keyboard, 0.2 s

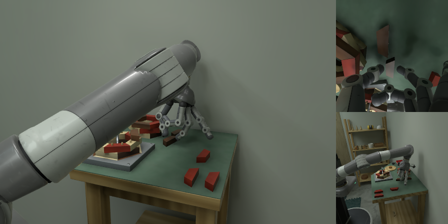R 23 301 865, -15 97 -21, 83 0 -56, 33, tips 0 -33 175, 30 126 155, 0 23 178, -30 -25 119. Camera 336, 0 25 97, 100 -1 0

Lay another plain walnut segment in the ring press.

> f6
